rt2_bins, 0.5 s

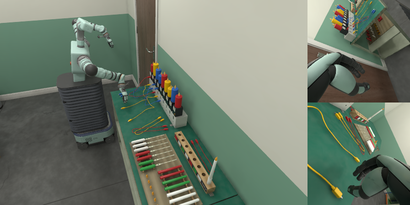R 334 -545 79, -18 -14 -97, 15 -98 11, 21, tips 12 22 104, 20 56 105, 6 56 105. L 378 336 236, 18 8 -98, -42 91 -1, 21, tips 13 -23 104, 20 -56 106, 5 -57 105. Base. Camera 143 -1897 1076, 26 76 -60, 95 -32 0

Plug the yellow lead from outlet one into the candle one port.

0 128 126 126 128 128 128 189 128 128 128 128 128 128 128 128 128 128 125 129 129 128 128 187 128 128 128 128 128 128 128 128 128 128 138 128
